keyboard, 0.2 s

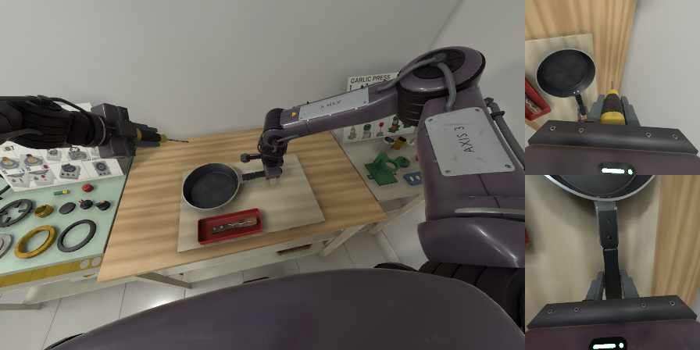R 22 560 426, -6 97 25, -22 -26 94, 29. L -303 326 371, 29 71 64, -14 -63 76, 29. Base. Camera 633, 0 80 60, 100 0 0

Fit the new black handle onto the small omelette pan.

R> f1 s1 k3 l1 x29 L> x29
